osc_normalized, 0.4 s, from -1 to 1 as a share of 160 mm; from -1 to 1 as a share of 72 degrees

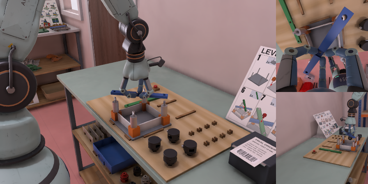R 377 -47 125, 14 8 -99, -87 -47 -16, 20, tips 0 -21 134, 13 10 131, -13 10 131. Base. Camera -223 -582 517, 67 60 -42, 66 -75 -3

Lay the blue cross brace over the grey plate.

[-0.005, 0.002, -0.057, 0.000, 0.000, 0.000, 0.93, 0.000, 0.000, 0.000, 0.000, 0.000, 0.000, 0.000, 0.000, 0.000, 0.000, 0.000, 0.000]
